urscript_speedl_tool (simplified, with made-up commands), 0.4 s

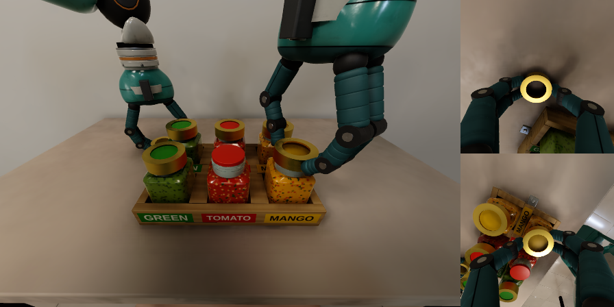R 78 97 154, 0 100 -1, 50 -1 -87, 40, tips 0 -28 145, 12 28 146, -12 29 146. L -154 177 305, 0 100 -1, 93 0 38, 39, tips 0 28 145, 12 -28 146, -12 -28 146. Base. Head 0 35. Camera 195, 0 57 82, 100 0 0

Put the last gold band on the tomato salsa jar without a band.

right: speedl(in_tool([0.002, 0.002, 0.001, 0.02, 0.00, 2.11]), a=5)
right: rq_move(205)
right: set_thumb([0.000, 0.000, 0.000])
right: set_index([0.000, 0.000, 0.000])
right: set_middle([0.000, 0.000, 0.000])
left: speedl(in_tool([0.000, 0.000, 0.000, 0.00, 0.00, 0.00]), a=5)
left: rq_move(205)
left: set_thumb([0.000, 0.000, 0.000])
left: set_index([0.000, 0.000, 0.000])
left: set_middle([0.000, 0.000, 0.000])
set_base([0.000, 0.000, 0.000])
set_head([0.00, 0.00])
